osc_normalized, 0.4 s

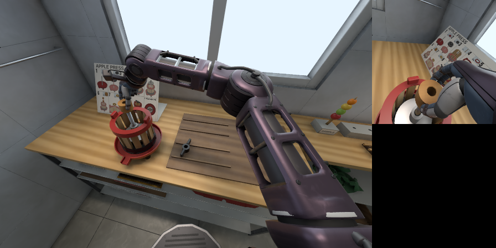R 527 207 256, -16 30 -94, 87 50 1, 41, tips 12 13 104, 20 66 105, 5 67 105, -8 36 47, -18 35 42. Base. Camera 133 -4 527, 71 -3 -70, -4 -100 0

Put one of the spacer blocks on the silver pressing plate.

[0.001, -0.003, -0.059, 0.000, 0.000, 0.000, 0.35, 0.000, 0.000, 0.000, 0.000, 0.000, 0.000, 0.000, 0.000, 0.000, 0.000, 0.000, 0.000, 0.000, 0.000, 0.000, 0.000, 0.000, 0.000]
